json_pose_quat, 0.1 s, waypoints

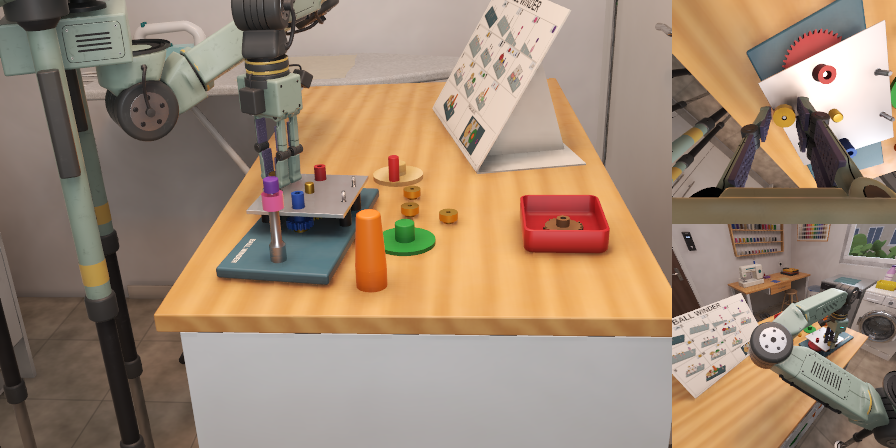R 416 -291 77, 0 0 -100, 58 -81 0, 33. Base. Camera 253 -1428 473, 20 90 -40, 97 -24 -6
{"arm": {"position": [0.416, -0.291, 0.077], "rotation": [0.001, -0.952, -0.306, -0.001], "gripper": 0.033}, "base": [0.000, 0.000, 0.000]}

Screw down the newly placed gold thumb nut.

{"arm": {"position": [0.415, -0.291, 0.077], "rotation": [0.001, -0.954, -0.301, 0.001], "gripper": 0.019}}
